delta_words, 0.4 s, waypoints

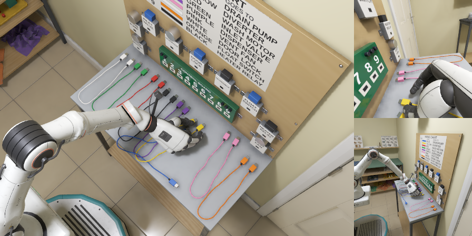R 51 1327 504, 55 71 44, 60 3 -80, 17, tips 21 39 176, 22 94 178, 9 62 105, -14 57 93, -30 55 84. Base. Camera 1368, -1 92 38, 100 1 0

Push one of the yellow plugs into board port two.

R right 6 down 4 away 1 ccw 1 close 1t500500500i500500500m499500500r500500500l500500500 B500500500
